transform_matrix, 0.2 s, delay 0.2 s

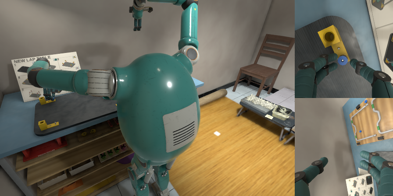R 397 -127 1340, 75 -24 -62, -59 18 -79, 69, tips 0 -44 145, 12 43 147, -12 43 147. L 585 450 898, -1 9 -100, 89 -46 -5, 26, tips 0 22 145, 12 -21 146, -12 -21 146. Base. Camera -548 377 1466, 72 -44 -54, -53 -85 -1
right matrix: -0.295 -0.593 0.749 0.397 -0.955 0.178 -0.235 -0.127 0.006 -0.785 -0.619 1.340; gripper: 0.069; thumb: 0.000 -0.044 0.145; index: 0.012 0.043 0.147; middle: -0.012 0.043 0.147
left matrix: 0.459 0.888 -0.006 0.585 0.885 -0.457 0.089 0.450 0.076 -0.046 -0.996 0.898; gripper: 0.026; thumb: 0.000 0.022 0.145; index: 0.012 -0.021 0.146; middle: -0.012 -0.021 0.146
base: 0.000 0.000 0.000

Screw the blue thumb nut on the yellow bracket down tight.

right matrix: -0.295 -0.593 0.749 0.397 -0.955 0.179 -0.235 -0.127 0.006 -0.785 -0.619 1.340; gripper: 0.070; index: 0.012 0.043 0.146; middle: -0.012 0.043 0.146
left matrix: -0.379 0.925 -0.013 0.585 0.922 0.378 0.079 0.452 0.078 0.018 -0.997 0.898; index: 0.012 -0.022 0.146
